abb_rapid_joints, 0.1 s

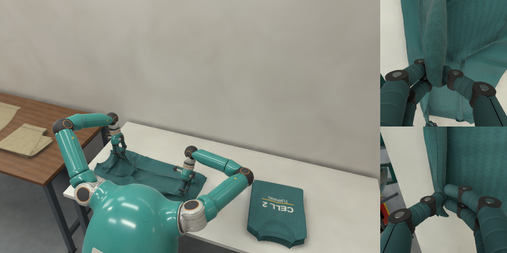R joints 104 56 -70 113 114 -91 86, 357 -90 72, -40 4 -91, 91 -9 -41, 0, tips 0 -7 146, 12 9 147, -12 8 147. L joints -11 138 24 97 -35 69 10, 451 321 135, -13 -23 -96, 99 -9 -11, 0, tips 0 2 145, 12 -11 148, -12 -7 149. Torso joints 389. Base. Camera -655 -458 1319, 76 25 -60, 33 -94 2
T_ROB_R: MoveAbsJ [103.7,56.4,-70.0,113.3,113.7,-91.4,86.0], vmax, fine, tool0;
T_ROB_R: g_MoveTo 0.0;
T_ROB_R: Set_thumb [0.0,-7.4,146.5];
T_ROB_R: Set_index [11.5,8.9,146.8];
T_ROB_R: Set_middle [-11.5,8.0,147.2];
T_ROB_L: MoveAbsJ [-11.4,137.8,24.3,96.9,-35.3,69.3,10.4], vmax, fine, tool0;
T_ROB_L: g_MoveTo 0.0;
T_ROB_L: Set_thumb [0.0,2.1,145.0];
T_ROB_L: Set_index [11.5,-11.3,148.4];
T_ROB_L: Set_middle [-11.5,-6.7,148.7];
Set_torso [388.5];
Set_base [0.0,0.0,0.0];

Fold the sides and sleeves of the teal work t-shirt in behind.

T_ROB_R: MoveAbsJ [102.8,55.7,-70.3,110.2,114.3,-92.2,83.3], vmax, fine, tool0;
T_ROB_R: Set_thumb [0.0,9.9,137.6];
T_ROB_R: Set_index [11.5,-3.6,141.3];
T_ROB_R: Set_middle [-11.5,-5.2,141.2];
T_ROB_L: MoveAbsJ [-20.7,140.3,30.5,90.6,-34.4,70.3,8.5], vmax, fine, tool0;
T_ROB_L: Set_thumb [0.0,-11.5,136.9];
T_ROB_L: Set_index [11.5,-9.1,147.9];
T_ROB_L: Set_middle [-11.5,12.1,140.1];
Set_base [-0.2,0.0,0.0];
